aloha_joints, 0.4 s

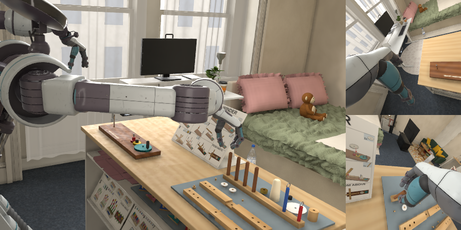R joints 115 45 -101 95 54 -82 94, 834 -272 172, -1 0 -100, 78 -62 -1, 28, tips 21 34 153, 33 82 155, 9 82 154. L joints 71 119 -40 130 80 -67 61, 453 576 382, 0 0 -100, -82 -57 0, 119, tips 21 14 152, 30 -130 154, 6 -130 154. Torso joints 486. Base. Camera -233 -1396 755, 54 79 -29, 84 -54 7
[1.238, 2.074, -0.695, 2.270, 1.404, -1.166, 1.069, 1.00, 0.021, 0.014, 0.152, 0.030, -0.130, 0.154, 0.006, -0.130, 0.154, 2.010, 0.786, -1.762, 1.653, 0.948, -1.425, 1.637, 0.24, 0.021, 0.034, 0.153, 0.033, 0.082, 0.155, 0.009, 0.082, 0.154, 0.486, 0.000, 0.000, 0.000]

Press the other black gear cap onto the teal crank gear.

[1.237, 2.073, -0.694, 2.270, 1.403, -1.168, 1.069, 1.00, 0.021, 0.014, 0.152, 0.030, -0.130, 0.154, 0.006, -0.130, 0.154, 1.994, 0.821, -1.764, 1.475, 0.958, -1.360, 1.560, 0.24, 0.021, 0.034, 0.153, 0.033, 0.082, 0.155, 0.009, 0.082, 0.154, 0.486, 0.000, 0.000, 0.000]
